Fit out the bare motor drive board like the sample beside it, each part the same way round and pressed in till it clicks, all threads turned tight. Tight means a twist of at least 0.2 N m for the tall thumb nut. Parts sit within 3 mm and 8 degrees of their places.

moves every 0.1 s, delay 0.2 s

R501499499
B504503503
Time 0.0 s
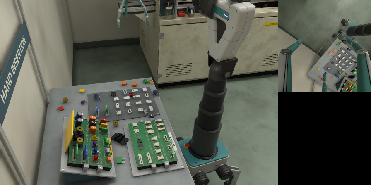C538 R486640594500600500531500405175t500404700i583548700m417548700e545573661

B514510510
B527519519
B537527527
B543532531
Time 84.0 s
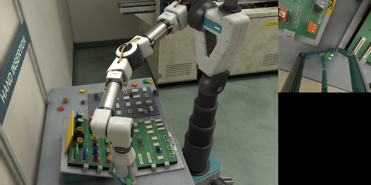C538 R484721393501600500600499508020t500495699i522511700m483510700e489632482

R501487500m501499500
R502490500m502498500
R501494500m503498499
R501497500m505498498
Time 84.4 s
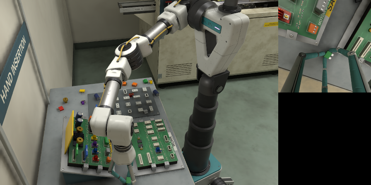C538 R484718393501600500600499508020t500496699i523512700m484509700e488631482

Rt500501500
Rt500502500i497500500m506499498
hold
Rt500501500i494498499m501501500
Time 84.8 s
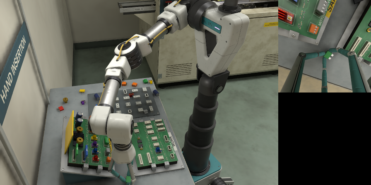C538 R484717393501600500600499508020t500495699i523512700m484508699e488630482

Ri493498499
Rt500500499m502501501
Rm504500500
Rm506499499
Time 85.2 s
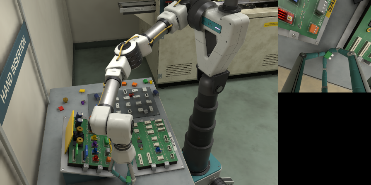C538 R484717393501600500600499508020t500496699i522512701m483510700e488630482

Ri495499499m507498498
hold
hold
hold
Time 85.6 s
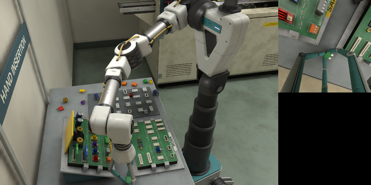C538 R484717393501600500600499508020t500496698i521512701m482510701e488630482

hold
R501482501
R502467507
R503463528501498498500
R505472552502497496500
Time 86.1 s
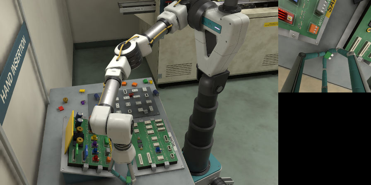C538 R484716394501600500600499508019t500496698i521512701m483510700e488630482

R505483572503496494500
R507490582503495492500
R507495586503495492500
R508496586504494492500
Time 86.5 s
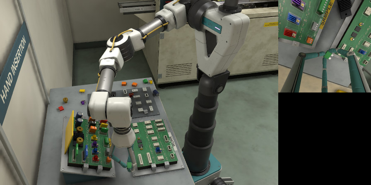C538 R485707406503600501599497510019t500496698i521512701m483510700e477627495

R508497586504494492500
R509497585504494492500
R509498585504495491500
R508497585503495491500
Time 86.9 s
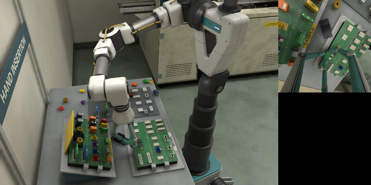C538 R486705430510599503598489515019t500496698i521512701m483510700e467629519

R508497585503495492500
R508497585503494492500
R508497585503494492500
R507497584503495492500
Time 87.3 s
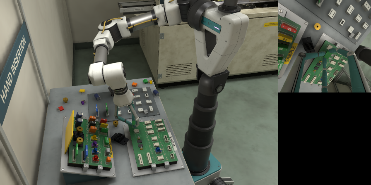C538 R489705461519598507596479521019t500496698i521512701m483510700e464631544

R508498584503495492500
R508501581502495492500
R507512567502496493500
R506524550502497495500
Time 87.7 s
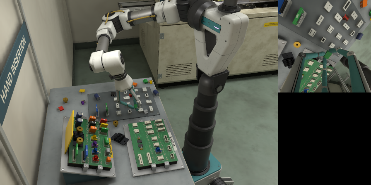C538 R491704489527596511592471526019t500496698i521512701m483510700e467629569

R504533528
R502534513
R502525504
R501515500
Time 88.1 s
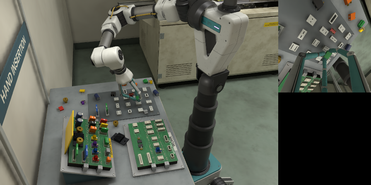C538 R493710508533594514589465529019t500496698i521512701m483510700e473629585

R501506499500500500500
hold
hold
hold
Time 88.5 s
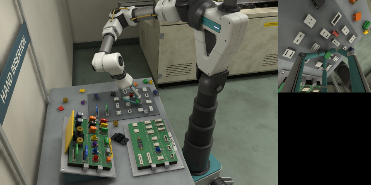C538 R493717509533593515589464529019t500496698i521512701m483510700e474632585

Rt500496500i504502500m496502500
Rt500497500
Rt500496500i504502500m497502499
Rt500495501i501501500m496502500
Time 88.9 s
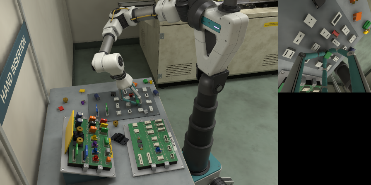C538 R493717509533593514589464529021t500495698i522512701m483510700e474632585

Rt500494501i500500499m496502500
Rt500494501m496502500
Rt500496501i500500499
hold
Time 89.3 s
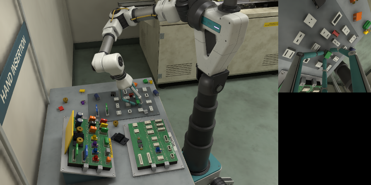C538 R493717509533593514589464529031t500489699i525514700m477513700e474632585

hold
R503486497499500499500
R505475493496501498500
R511472480489502493500e502492509
R518479467483504489500
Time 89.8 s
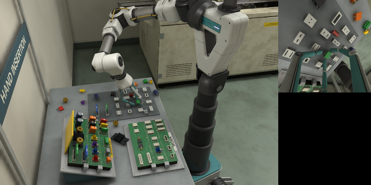C538 R493716509533593514589464529036t500485700i525514700m475514700e474632585

R522488457478505485500
R524493452476506483500
R523495454476505484500
R522496459478505486500
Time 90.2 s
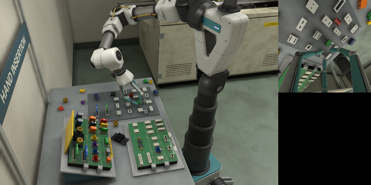C538 R498709499543590499586460532036t500485700i525514700m475514700e474631587

R517499467483504489500
R513503476487503492500
R508503485492502495500
hold
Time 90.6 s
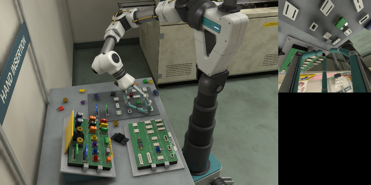C538 R506707484557579477580454538036t500485700i525514700m475514700e477637588

hold
hold
hold
hold
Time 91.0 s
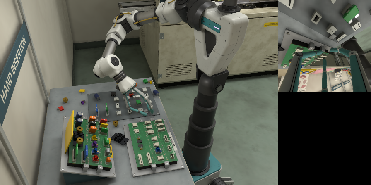C538 R508708480560575470579453540036t500485700i525514700m475514700e479640588

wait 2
R501495501498496501500
R500492503495491503500
R498492505491484505500
R496494507489479507500
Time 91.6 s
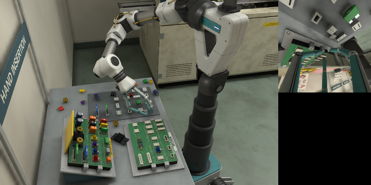C538 R508707481560574471578454542036t500485700i525514700m475514700e479640588

R495497509486475508500
R495498510485472508500
R495499511484470508500
R496499511483470507500
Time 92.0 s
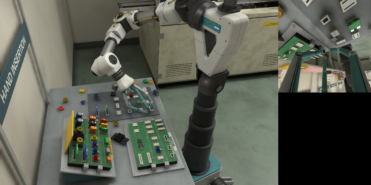C538 R506706483561575475569466564036t500485700i525514700m475514700e478639588

R495499510483470507500
R495499510482470506500
R495498511482469506500
R495499511482469505500
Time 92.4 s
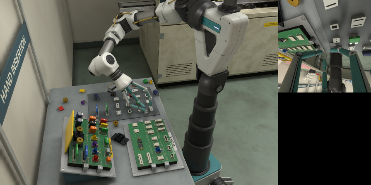C538 R504706487562576481545485588036t500485700i525514700m475514700e478640587

R495499511482469504500
R495499511482469504500e498498497
R495499511482469503500e497497496
R495499511482469503500
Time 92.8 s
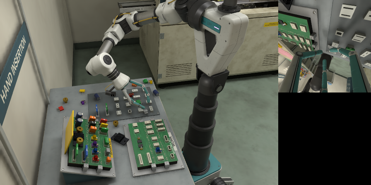C538 R502706491564576487513506599036t500485700i525514700m475514700e478640586

R495499511482469502500
R495499511482469501500
R495499510481470501500
R495499511481470500500
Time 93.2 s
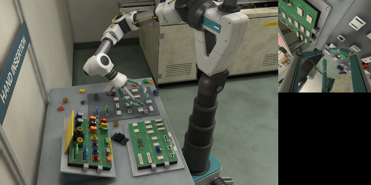C538 R500706496565576494479525594036t500485700i525514700m475514700e477640585

R495499511481470500500
R495499511481470499500
R495499511481470498500
R495499510481469497500
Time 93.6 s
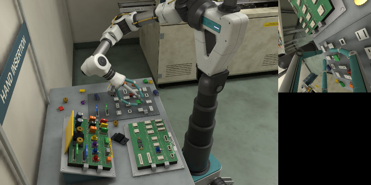C538 R498706500566575500451544575036t500485700i525514700m475514700e477640584

R495499510481470497500
R495499511481470497500
R495499511481471496500
R495500510482472496500
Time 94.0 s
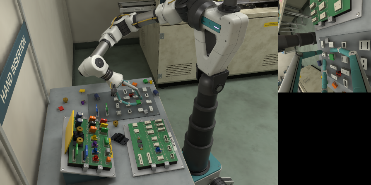C538 R496706503568573507432559544036t500485700i525514700m475514700e476641582

R496500509483474495500
R496499508484476495500
R497499508486479496500
R498500507488482496500e497494499
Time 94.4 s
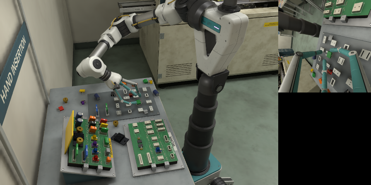C538 R494706507568572513427568510036t500485700i525514700m475514700e476642581

R501505506490486497500e496491500
R504510504493490498500e497493500
R504510503
hold
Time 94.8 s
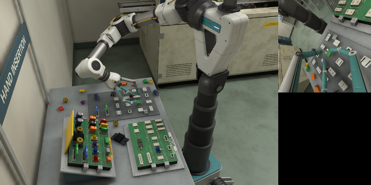C538 R494706510569571517431571486036t500485700i525514700m475514700e475641580

hold
R501500500500500500500
hold
hold
R502499499t500508498
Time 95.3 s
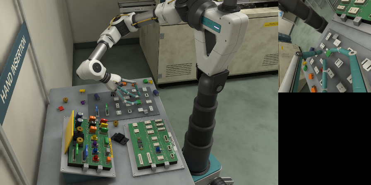C538 R494709511569571517432571482036t500485700i525514700m475514700e475640580

hold
Rt500508497
Rt500508497
Rt500508497
Rt500508497
